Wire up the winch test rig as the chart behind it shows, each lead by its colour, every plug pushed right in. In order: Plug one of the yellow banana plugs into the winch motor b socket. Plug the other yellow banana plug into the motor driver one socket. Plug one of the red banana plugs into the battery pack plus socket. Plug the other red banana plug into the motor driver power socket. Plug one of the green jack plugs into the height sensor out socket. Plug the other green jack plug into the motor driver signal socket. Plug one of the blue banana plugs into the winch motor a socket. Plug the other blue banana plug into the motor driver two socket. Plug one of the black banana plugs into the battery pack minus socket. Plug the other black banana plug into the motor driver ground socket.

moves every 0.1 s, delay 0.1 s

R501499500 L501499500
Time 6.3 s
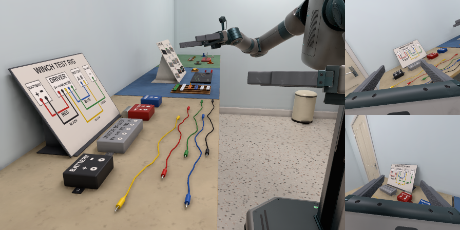C519 R519522559413507451454525585128e629536657 L545530391412507547547522585128e655583396

R501497500
R501493500 L501499500500500500460
R501483500 L500499500502500500460
R501469500 L498498500504500500460
R501455500 L495496502508500500460
R501445499 L493493504512501500462
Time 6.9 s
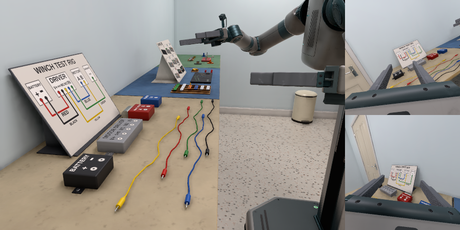C519 R519516560413507451454525585128e626531658 L544530391412506547547519586048e654583396

R502440499 L490489506518502500500
R502438500 L487484509524503501500
R502440500 L484478510532504501500
R502443500 L482473511540506501500
R502453500 L480468509548509500500
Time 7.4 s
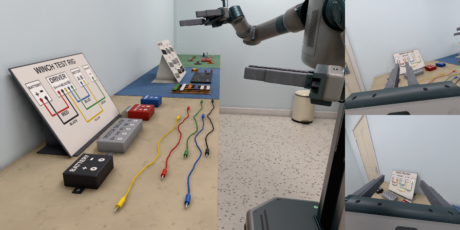C519 R519495559413507451454525585128e620518660 L540526393413494550550497587021e649586399

R502466500 L478463506554512500500
R502480500 L476461501559514500500
R501490500 L474460495563517499500e459515531
L471463489565519499500e459513531
L468467484567522498500e460510529
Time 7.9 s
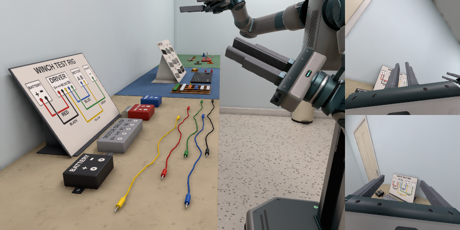C519 R519482559413507451454525585128e616509661 L529510395422454543562437546021e632592411

L463474481567524497500
L458481479567526496500
L452490480566527494500
L447499483565529493500
L441507489564530491500
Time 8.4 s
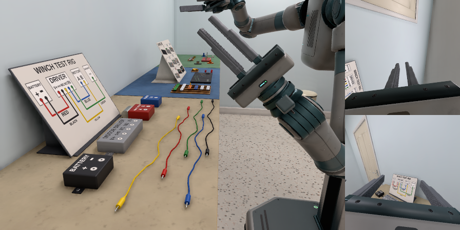C519 R519482559413507451454525585128e616509661 L513501388428431514558431457021e620594417

L436515495563531490500
L432522505561532488500
L429529514559532486500
L428535526557532483500
L428541537556532480500
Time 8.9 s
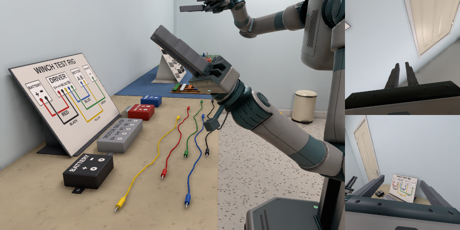C519 R519482559413507451454525585128e616509661 L486508388420441491518490402021e612589406

L430545550554532478500
L434549561553532476500e462472466
Re498504499 L441551572550531473500e459472471
L448552581548530470500e457471476
L459553589545529467500e456472482
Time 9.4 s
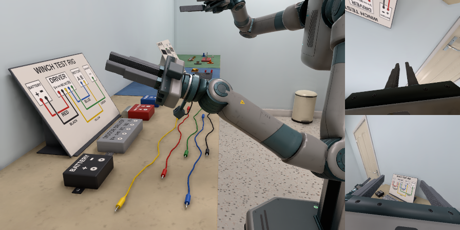C519 R519482559413507451454525585128e616509661 L459526410403474498485561422021e597580396

L469554595543527465500e455472487
L482554599540526462500e455474493
L493553602537524460500e456476499
L507551601532523458500e458478505
L519550599529522456500
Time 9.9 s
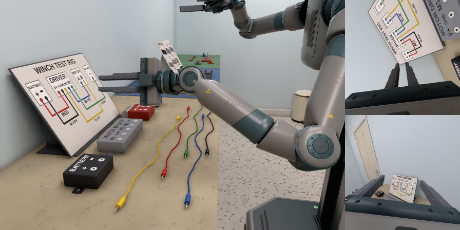C519 R519482559413507451454525585128e616509661 L448545444404511525503595468021e583573395

L532548593524520454500
L544545588520518452500
L555541579516516451500
L563537570511515450500
L569532559507513451500
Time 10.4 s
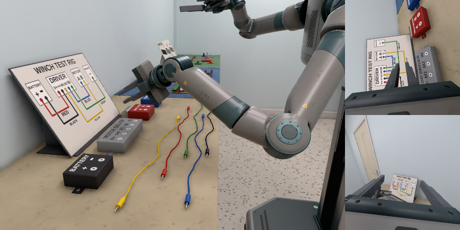C519 R519482560413507451454525585128e616509661 L462567483439553559562578494021e567568404

L572525548502512453500
L570517538499510457500
L566511528496509461500e475486520
L559505519495508466500
L550502512494507472500
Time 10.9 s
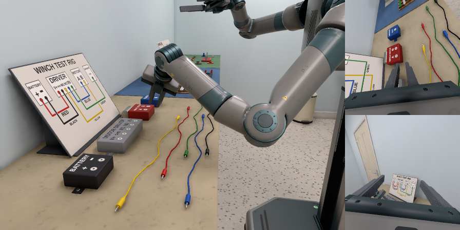C519 R519482560413507451454525585128e616509661 L489576501487575565594529485021e558563413

L540503509494506478500
L531506509495504484500
L524513513496503489500
L518519516497502493500
L513523518
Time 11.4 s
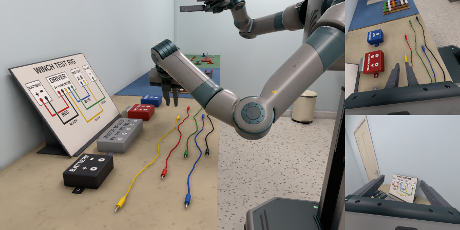C519 R519482560413507451454525585128e616509661 L503579506512579560597503478021e555563418

L509524518
L506520515
L504514510
hold
L501503502
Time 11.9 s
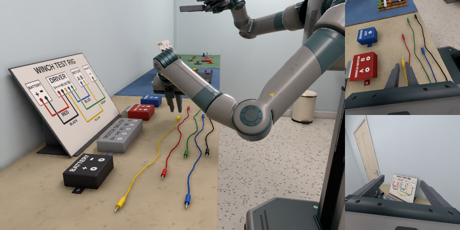C519 R519482560413507451454525585128e616509661 L506587511514580558597500477021e557565422

hold
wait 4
L501498499
R502498498
L501498498
hold
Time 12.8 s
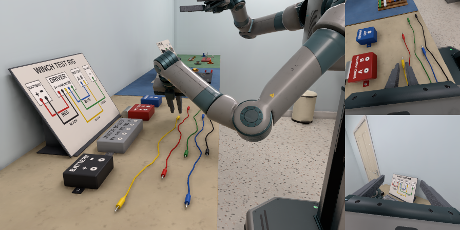C519 R519482560413507451454525585128e616509661 L506588512514580558597500477021e557566422

hold
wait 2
L502501501
L503504502
L504510506500501500500
L505515509
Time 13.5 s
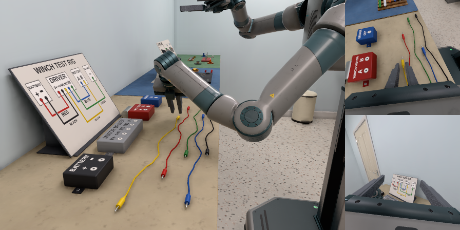C519 R519482559413507451454525585128e616509661 L506588512514580558597500477021e557566422

L505519512
L505520513
L504515511
L503509507
hold
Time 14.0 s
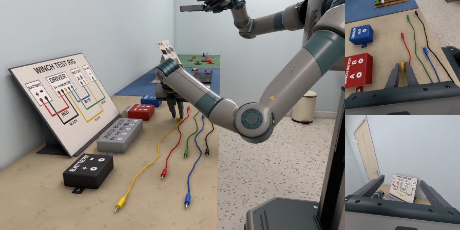C519 R519482559413507451454525585128e616509661 L508596517515580558597500476021e559569426

L500501500500500500479
hold
hold
hold
hold
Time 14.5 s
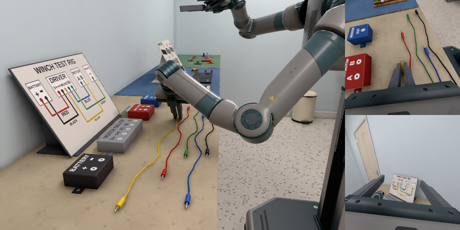C519 R519482559413507451454525585128e616509661 L508596518515580558597500476011e559569426

L501496499
L501491499
L501479499
L501466499
L500453500501501502500
L498445502502503505500
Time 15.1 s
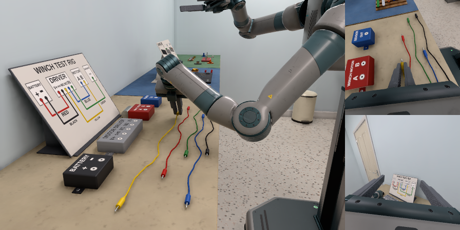C519 R519482559413507451454525585128e616509661 L507587518514580558597501476011e556567426

L495444504504506512500
L491449507506510520500
L487461510506514531500
L483474512505517540500
L480485514501519547500
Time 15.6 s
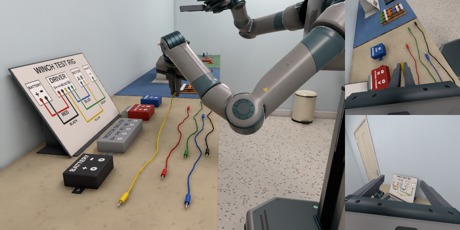C519 R519482559413507451454525585128e616509661 L503570521498578562588531463011e552562425

L478492514496520552500
L476495514490521554500
L476496513483520554500
L476496512476519553500
L477496511469518551500
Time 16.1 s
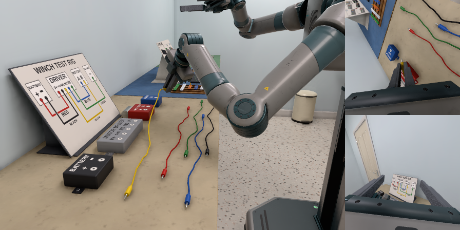C519 R519482559413507451454525585128e616509661 L494568526464573558541568439011e553562422

L477496510463517547500
L477496509458515543500
L474496508455512536500e469469533
L472497508456510529500e469466538
L471501507463507520500e474470535
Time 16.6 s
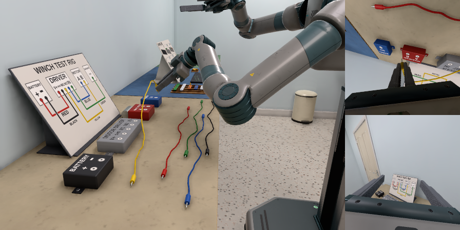C519 R519482560413507451454525585128e616509661 L483567531430564530486528405011e542551431

L474507505472505513500e482478529
L480516503483502508500e492491519
L487522502491501504500
L493525500
L497524500
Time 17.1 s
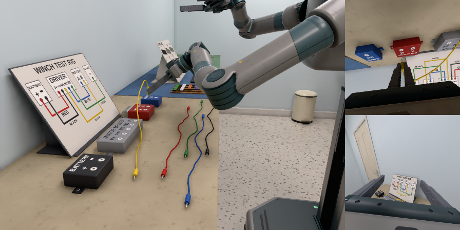C519 R519482560413507451454525585128e615509661 L475574533423561516480500402011e539547439

L500518499
L500511499
L501506499
hold
hold
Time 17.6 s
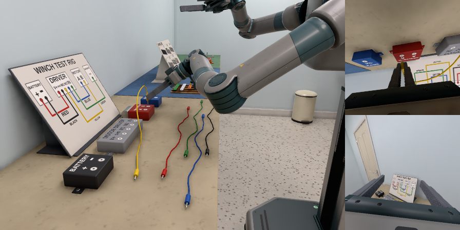C519 R519482560413507451454525585128e616509661 L475579533423561516480500402011e540550439

hold
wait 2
L500499499500500501500
L500499498
L500500497500500502500
L500501497
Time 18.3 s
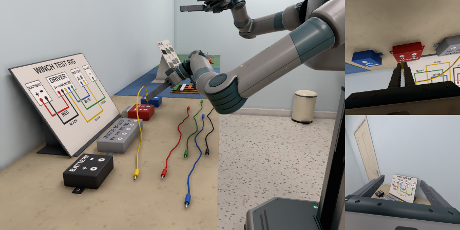C519 R519482560413507451454525585128e616509661 L475579532422561516480500402011e541550439

L500504497
L500507498
L500511499
L501514499
L501516499
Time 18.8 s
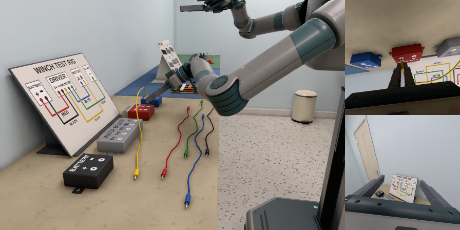C519 R519482559413507451454525585128e616509661 L474581532421559516480500402011e542552438

L501520499
L501523499e503504501
hold
L501523498
hold
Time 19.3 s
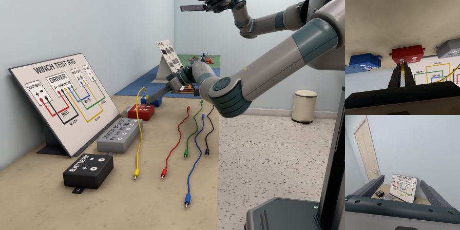C519 R519482559413507451454525585128e616509661 L474584532419557516480500402011e543553438

hold
L503509499
L503505499
L503501499
L503497499
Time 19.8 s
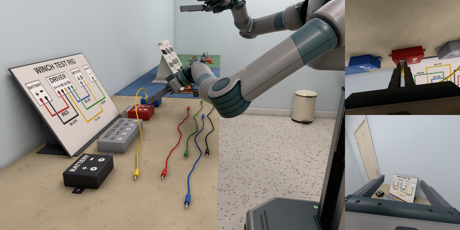C519 R519482560413507451454525585128e616509661 L474584532420558516480500402011e542553438

L503496499
hold
hold
hold
hold
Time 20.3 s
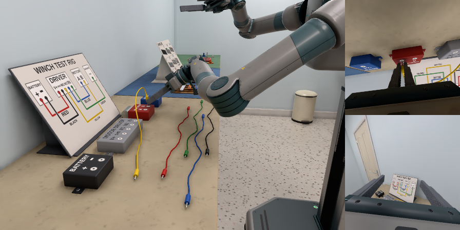C519 R519482560413507451454525585128e616509661 L474584532422560516480500402011e542552438

hold
L501496499
L501490499
L501478499
L501466499
L501455499501500500500e487480502
L502450500503500499500e486478501
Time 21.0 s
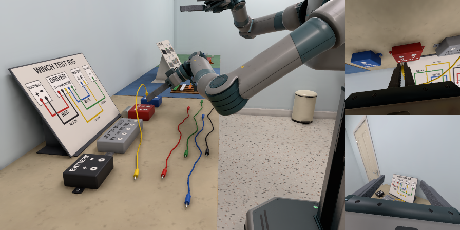C519 R519482560413507451454525585128e616509661 L474578532422560516480500402011e541550438

L504455500510498495500e490484498
L507463501518497491500
L512477503528494485500
L517488504537491478500
L521496505542488470500e519527489
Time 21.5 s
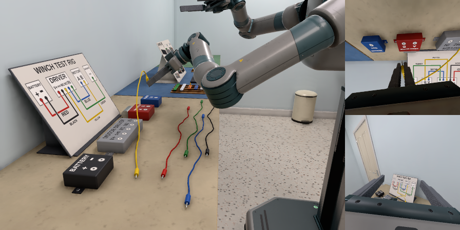C519 R519482560413507451454525585128e616509661 L476562533426563524484518403011e538546437

L523498505543485464500e520527493
L524499505539482458500e517524501
L526500505535480454500e514520510
L526501503528479452500
L527501503522477450500
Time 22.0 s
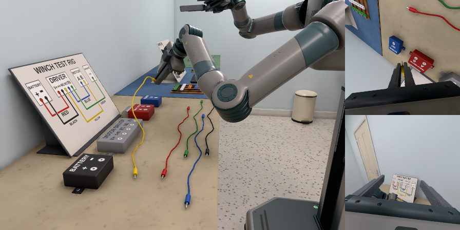C519 R519482559413507451454525585128e616509661 L485562535453573549526564428010e545556435

L527501501515476450500
L527500501509475450500
L526500500502474453500e491489526
L525501499497475457500e484479513
L521505498494478465500e483478503
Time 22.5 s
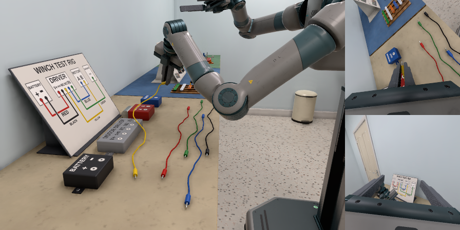C519 R519482560413507451454525585128e616509661 L495563536489582556583538460010e546558446

L516511497493482473500e489486502
L511523497495487482500e499499502
L507535498496492489500
L504547498
L502554498
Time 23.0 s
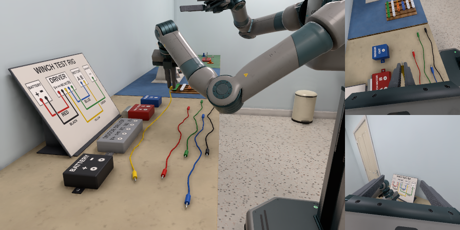C519 R519482560413507451454525585128e616509661 L501571536508587549598501481011e544555447

L501557498
L501555498
L501545498
L501534499
L500520499
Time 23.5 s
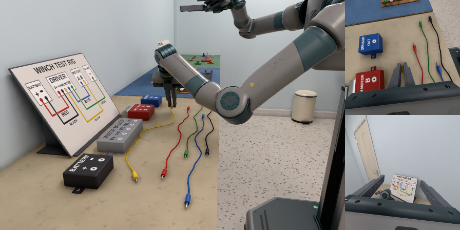C519 R519482560413507451454525585128e616509661 L501592536509587548598500482011e551563445

hold
hold
L501501499500500500511
L501500499
hold
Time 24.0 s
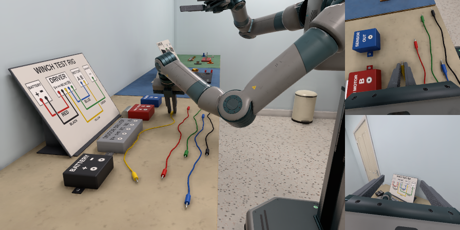C519 R519482560413507451454525585128e616509661 L501596536509587548598500482022e552564445

hold
L501498499
L500495497
L500492495
L499486491
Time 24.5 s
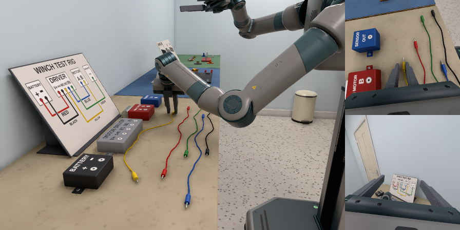C519 R519482560413507451454525585128e616509661 L501596536509587548598500482022e551564445

L499481489
L499478487
L499478488
L499484491
L500490494
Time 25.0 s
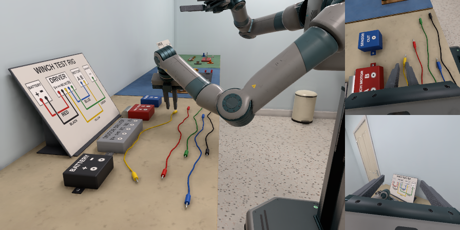C519 R519482560413507451454525585128e616509661 L501589532509587548598500482022e550562442

hold
hold
hold
hold
L501498499502503500500
L501499499504508499500
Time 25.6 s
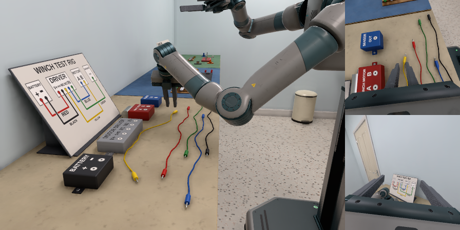C519 R519482560413507451454525585128e616509661 L501587531509587548598500482022e549561442

L502500501507514498500
L503503503509519498500
L506509507510521497500
L508516512509520497500
L510521515506514498500
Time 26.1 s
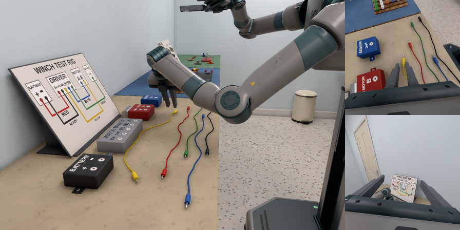C519 R519482560413507451454525585128e616509661 L501588532521582553593500464022e548560443

L510521515
L508516511
L505510506
hold
L502501501501500500479
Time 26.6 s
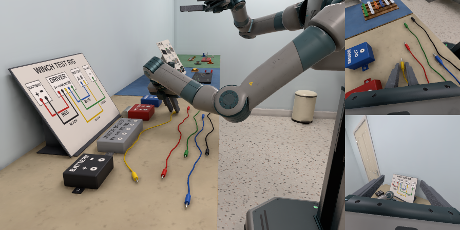C519 R519482560413507451454525585128e616509661 L504596537529579554588500453022e549561448

L501500500
hold
L501499499500500500500
hold
L501496499
L501491499
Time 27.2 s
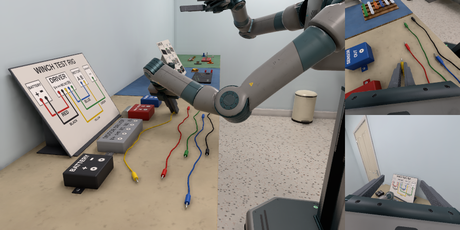C519 R519482560413507451454525585128e616509661 L504596537529579554588500453010e549561448

L501479499
L500467498
L500454499501501502500e487484497
L499445499503502505500
L496444499507503511500
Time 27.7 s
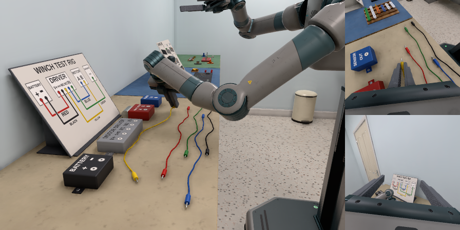C519 R519482560413507451454525585128e616509661 L504588537529579554588501453010e547559447

L493449499510505518500
L488462499513508529500
L484474500513509539500
L481485499509510547500
L480492498504510553500
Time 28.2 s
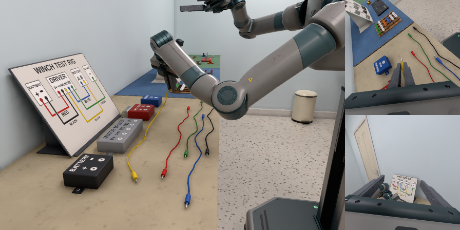C519 R519482560413507451454525585128e616509661 L500569538506577564576538448010e547559438

L479495497495510556500
L479496495488510556500
L480496494478509555500
L480496492470508552500
L480495491462506548500
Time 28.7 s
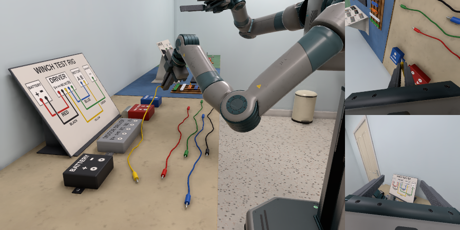C519 R519482559413507451454525585128e616509661 L492569536463571559530570435010e551562430

L479495490456504542500
L476495490454503534500e472469530
L474496490455501526500e471466535
L473501491462500517500
L476507493472500510500
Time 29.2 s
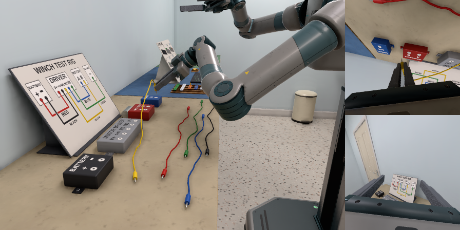C519 R519482560413507451454525585128e616509661 L483568533427564524493528404010e542553438

L481516495482500505500
L488523497
L494525498
L498523499499500501500
L500517499
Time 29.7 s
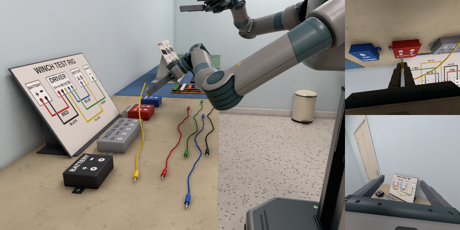C519 R519482560413507451454525585128e615509661 L475574532421561507492501400010e540549445

L500511499
L501505499
L501502499
hold
hold
